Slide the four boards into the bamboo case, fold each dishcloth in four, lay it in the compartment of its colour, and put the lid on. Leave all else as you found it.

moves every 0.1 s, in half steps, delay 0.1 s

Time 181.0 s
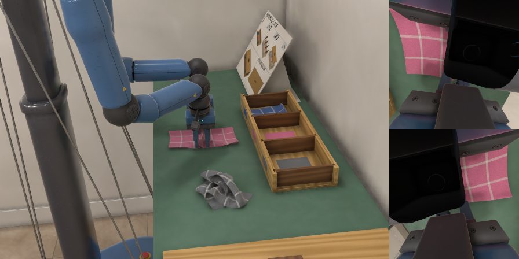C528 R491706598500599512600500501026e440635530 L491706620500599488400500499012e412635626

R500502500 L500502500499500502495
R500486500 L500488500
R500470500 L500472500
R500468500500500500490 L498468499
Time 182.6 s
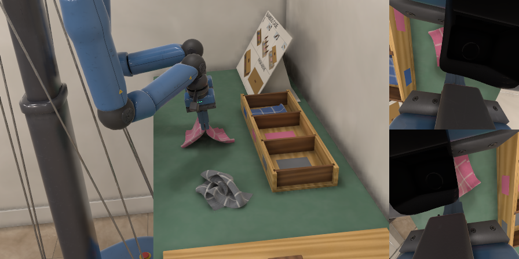C528 R496686595513598513599487501003e437635527 L495686617514598489401514498004e408635626

R578450454500496463500 L574450455501496465500
R589466453501496465500 L584464456501494463500
R594474457500496467500 L592474458501494465500
R595488467499496473500 L595490469500496475500
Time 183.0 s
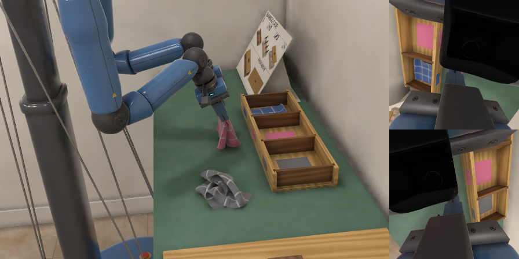C528 R514675585538591515592461504003e434636522 L512675608540591491408540495004e410635628

R596504480500498484500 L596504482500498485500
R595518494 L594518496
R592528504500500500500 L592528506
R585532508 L584532510499500502500
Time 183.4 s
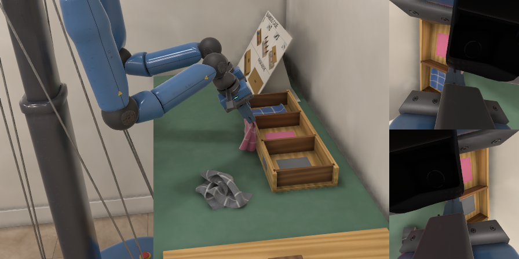C528 R534677582546587516588452506003e441635526 L533677604548587491412548494004e425636625

R577532508499500502500 L576534510
R571532506 L570534508
R567532505 L566534507
R559534505 L560536508
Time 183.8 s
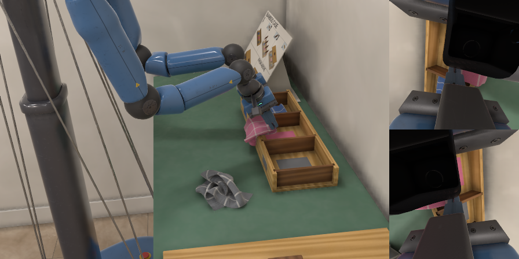C528 R552684583545588516588453506003e454632533 L550684605547588491412547494004e441634623

R551534503 L552536506
R543534503 L544534505
R536534503 L536534505
R532534504 L531534506
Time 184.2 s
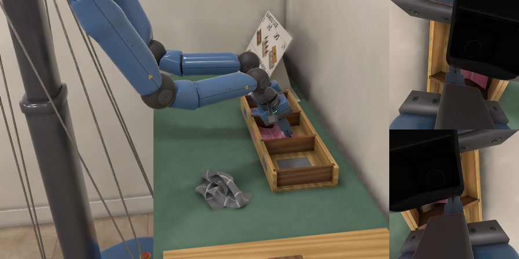C528 R563692583545588516588453506003e465627537 L561692606548588491412547494004e454631622

R530534504 L530534506
R526532503 L524532504
R520526503500500500524 L520528503500500500523
R510514501 L512514503
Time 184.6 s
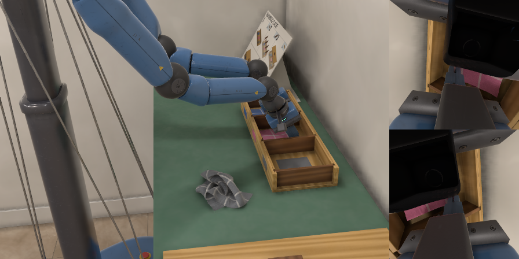C528 R569699584545588516588453506003e474622541 L568699607547588491412547494004e462627621

R502502501
hold
hold
hold
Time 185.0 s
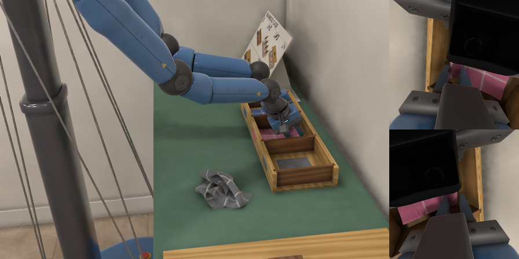C528 R570700584545588516588453506027e477620542 L569700607548587491412547494027e465626621

hold
hold
hold
hold
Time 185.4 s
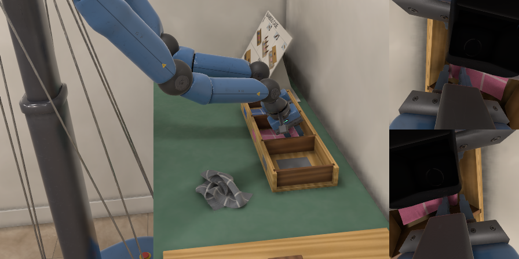C528 R570700584545588516588453506027e477620542 L569700607548588491412547494027e465626621

hold
hold
R496468499
R491434496
R478416490
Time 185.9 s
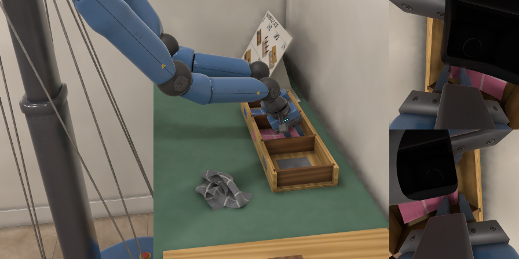C528 R570698584545588516588453506027e475621541 L569700607548588491412547494027e465626621

R463412482 L498494499
R439432465500502500500 L496470501
R424458451501506502500 L489442501
R435480440503518505500 L480420505
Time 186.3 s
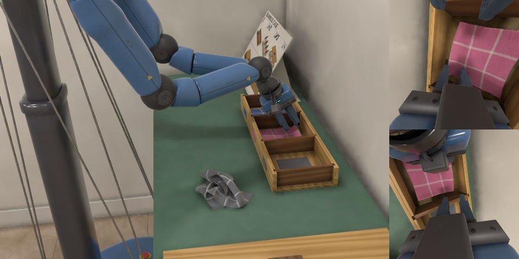C528 R562680580546588515588453505027e463628535 L568697607547588491412547494027e463626621

R455490434504530507500 L466412510
R471498437506536508500 L443432518
R480502441506536508500 L420460520501500502504
R482502443506536508500 L412486495502504507500
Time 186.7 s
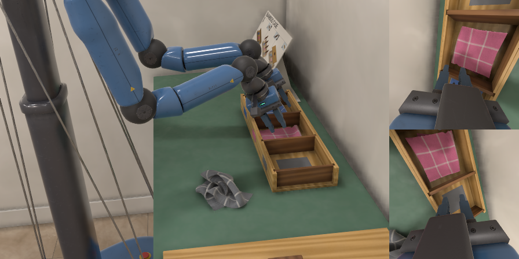C528 R551677566544589510589457486027e452633528 L560680609548587491412547494027e453631623

R482500443508536508500 L415502461503508511500
R482500443508536510500 L420512435506510516500
R482502442506536510500 L427518423508510519500
R484502444506536508500 L430522420506512518500
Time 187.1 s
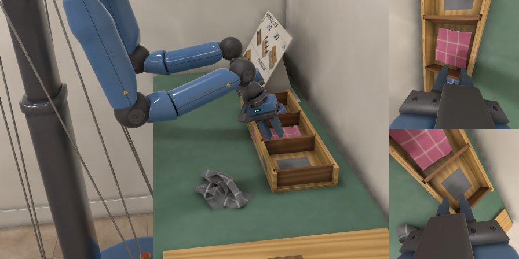C528 R546678553540592504584465459027e448634525 L541679603540591492409540499031e440634623

R483502448506536508500 L430520420506512518500
R482502452506536508500 L430518421505512520500
R481504456506536508500 L429518423505512520500
R480506459506536510500 L430520421506512518500
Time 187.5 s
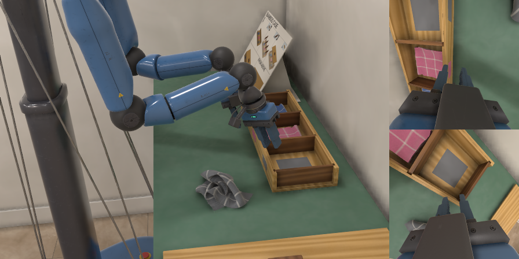C528 R543678541534594498571473436027e446635522 L526684585527596493404527509031e437635620

R481506462506534510504 L430518421506510518500
R480508466506534508500 L430518421506510518500
R480510468506536508500 L432516422506512518500
R478512474506536508500 L434516427504512518500
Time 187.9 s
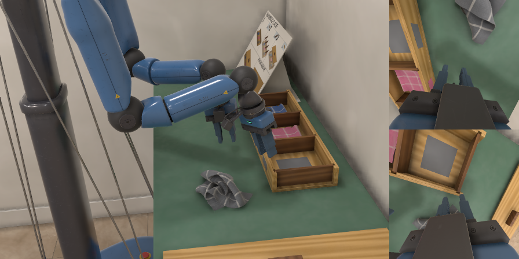C528 R538680533527596495553481417027e445635521 L510688568513599497403513518031e437634616

R477512477506536508500 L441514433504510516500
R478514480506536508500 L455510451503506511500
R479514484506534508500 L471506470502504509500
R481514487508534508500 L487502486
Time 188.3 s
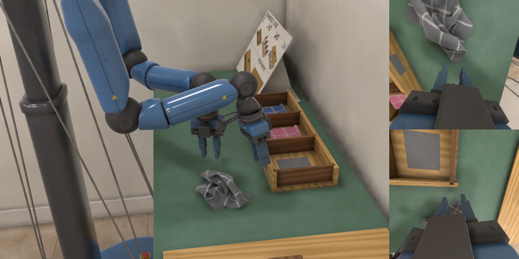C528 R533683527519598493528488405031e444635520 L497691553502600500403502526031e439633610

R480516489508536510500 L497500495
R478516490506536510500
R478516490506536508500
R478516490506536508500
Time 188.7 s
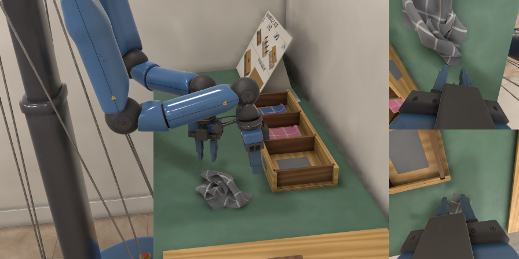C528 R529686525510599494502494400031e443635520 L495692551500600500404500527031e440633608

R478516490506534508500
R478516490506532508500
R481514493506530508500
R486510496505524505500
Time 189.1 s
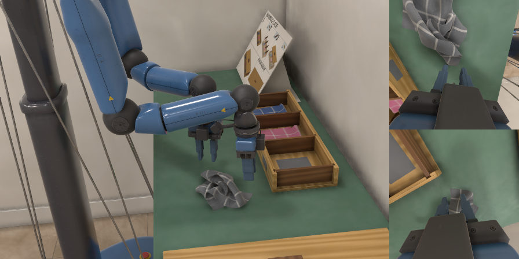C528 R524690522503600498475498403031e442635519 L495691551500600500404500527031e440633608

R491506496503516503500
hold
R498500499
R500500500500500500500
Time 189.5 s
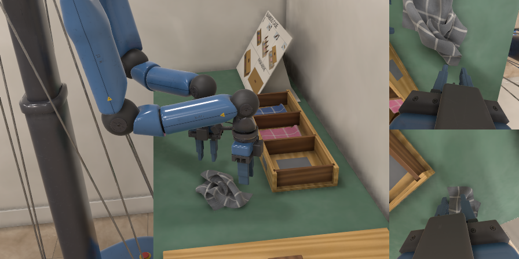C528 R522692521500600500463500407031e442635519 L495691551500600500404500527031e440633608

hold
hold
hold
R499520502 L499520502
R499540502 L499542502
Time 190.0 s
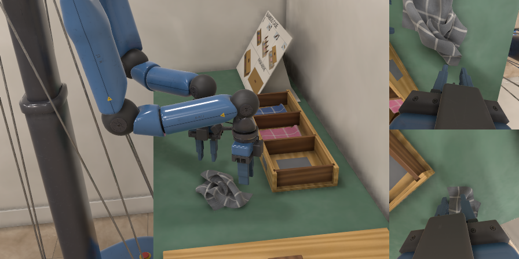C528 R522692521500600500463500407031e442635519 L495692551500600500404500527031e440633608

R499550502 L499550502
R501548502 L502548501
R501542502 L501544502
R501534502500500500469 L499534502498502499469
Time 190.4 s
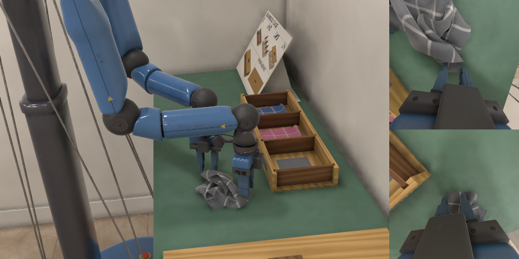C528 R522703522500600500463500407031e442635519 L496703552500600500404500527031e440633608

R500520500 L498520499
R500508500 L500508500
hold
L498504501
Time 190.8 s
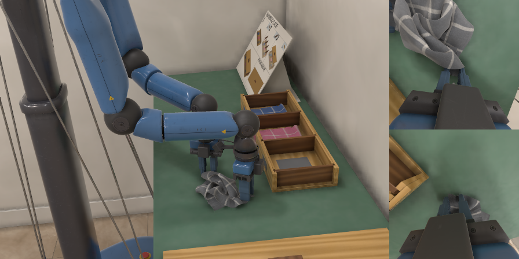C528 R522707522500600500463500407016e443635519 L496707552500600499404500527016e440632608

hold
hold
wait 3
R500500500 L498500501
R498484499 L498486501
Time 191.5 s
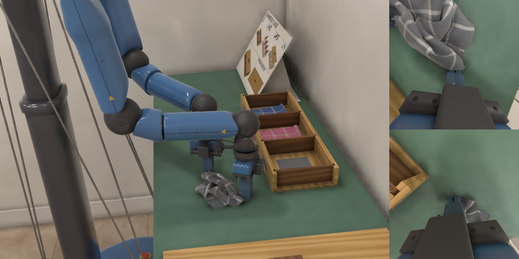C528 R522707522500600500463500407002e443635519 L496706552500600499404500527002e440633608

R498470499 L500472500
R500468500 L500468500
R500474500 L499474502
R500486500 L499486502
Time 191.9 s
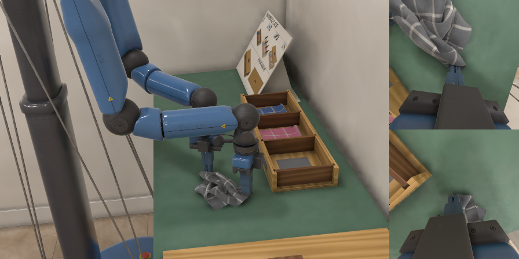C528 R522701522500600500463500407002e442635519 L495701552500600499404500528002e440633609

R500496500 L500496500
hold
hold
hold
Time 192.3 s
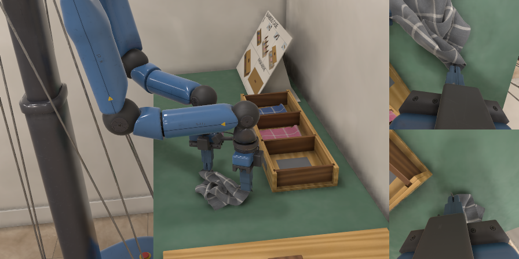C528 R522700522500600500463500407002e442635519 L495700552500600500404500528002e440633609

R500484500501498498500 L495484495496490501500
R502468499499496496500 L490468489493480504500
R503458497500494494500 L487458486488472507500
R503452497500492494500 L486452482485468509500
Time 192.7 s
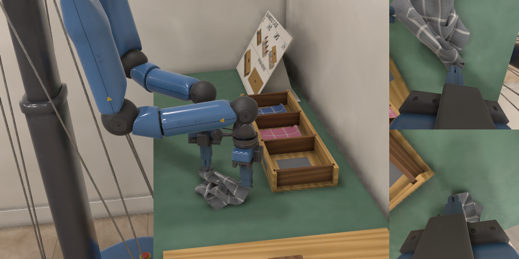C528 R522695522502600500465501406002e441635519 L494695550498600495402499518002e439633609

R505448497500492494500 L487448480485468509500
R505448497500492494500 L487448480485468510500
R505450497500492492500 L487452480487468511500
R505452497500492492500 L485452479486468513500
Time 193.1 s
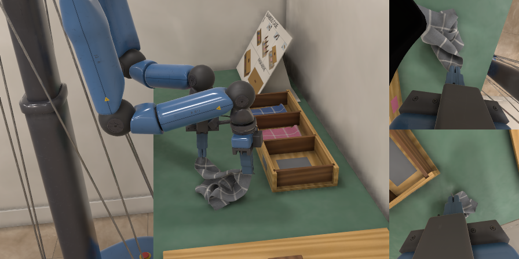C528 R523684521508600500471502404002e440636519 L491684546494598483401492493002e438634611

R505454495500492494500 L483452479486468515500
R505454495500492494500 L483454477488470515500
R505454495500492494500 L483456477489470518500
R507456496500492492500 L481458476489470520500
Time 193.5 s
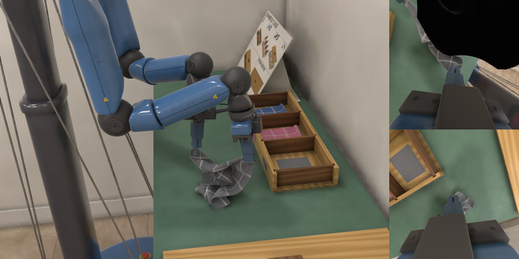C528 R524673520514599501477504403002e439636519 L487673541489595471407480470002e437634612

R507458496498492491500 L482458475489472520500
R505460495498492493500 L482458475489472520500
R505458497500494494500 L482458475488472522500
R507458498500494492500 L482460475486472521500
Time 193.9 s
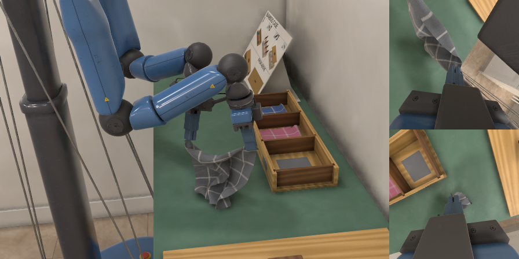C528 R526664519519598501483504402002e440636518 L483664535482590460420463453002e438634612

R507458496498492491500 L482460475486472521500
R505458495498492493500 L482458475489472520500
R505458495498492493500 L484458475489472520500
R507458496498492491500 L484458475488472522500
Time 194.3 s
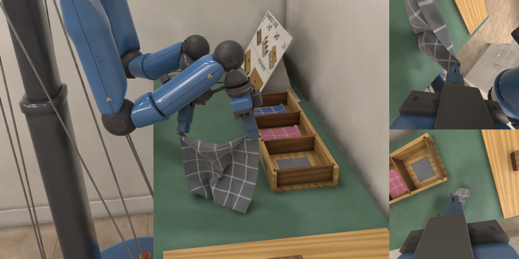C528 R527654518525597501489504401002e442635518 L479655530479582447438447442002e437634612

R507460496499492489500 L482458475488472522500
R507458496499492489500 L482458475489472520500
R507458496499492489500 L484458475489472520500
R505466503499494489500 L484464481489472520500
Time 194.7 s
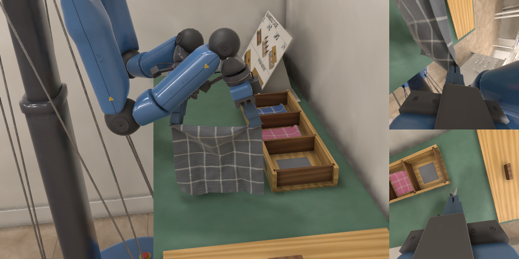C528 R529645517533595502495503400002e444635518 L476645524480574436462433436002e436634613

R499500527499494498500 L485500509496476515500
R492538554500494508500 L485538540505482512500
R490562570500496508500 L487560559513486507500
R490572576498498506500 L488572567515490504500
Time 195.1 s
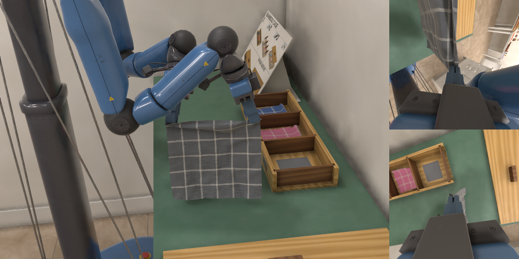C528 R528648525532595502499503400002e443635519 L473648528483572432480430431002e430635618

R490574576498498506500 L488576569515492504500
R488574576500496506500 L490576568515492504500
R488574576501496504500 L488576567518492503500
R490574576501498504500 L488574567518492501500
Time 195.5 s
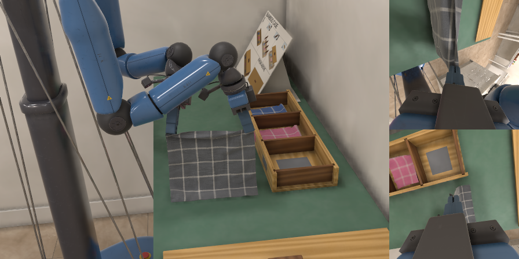C528 R526665542527596502501501400002e438636520 L470665543485579440487439422002e421636628

R491568574501498504500 L489568565520490501500
R489560572499496502500 L489564565523490500500
R490556570499496502500 L489560563525490498500
R490554568 L492556562528490497500
